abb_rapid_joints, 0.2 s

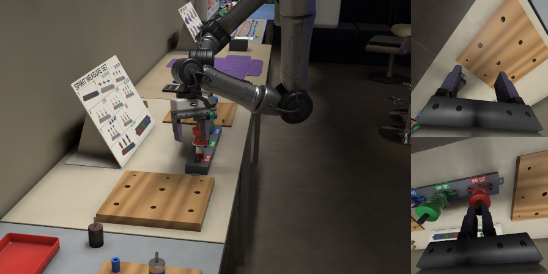R joints 45 0 -92 96 45 -93 96, 294 124 168, 0 0 -100, 0 100 0, 13. L joints -8 -12 18 125 -23 -115 -87, 288 316 179, -11 18 -98, 84 54 0, 67. Torso joints 605. Base. Camera 57 1659 701, 13 -92 -36, -99 -15 2
T_ROB_R: MoveAbsJ [45.3,-0.1,-92.3,95.7,45.2,-92.5,95.5], vmax, fine, tool0;
T_ROB_R: g_MoveTo 12.6;
T_ROB_L: MoveAbsJ [-7.5,-12.0,18.0,125.3,-23.0,-115.2,-86.5], vmax, fine, tool0;
T_ROB_L: g_MoveTo 66.9;
Set_torso [605.5];
Set_base [0.0,0.0,0.0];

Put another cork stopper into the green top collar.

T_ROB_R: MoveAbsJ [46.6,2.7,-90.6,101.1,46.8,-95.4,96.3], vmax, fine, tool0;
T_ROB_R: g_MoveTo 46.6;
T_ROB_L: MoveAbsJ [-7.6,-12.1,18.0,125.2,-23.0,-115.1,-86.5], vmax, fine, tool0;
Set_base [0.0,0.1,0.0];
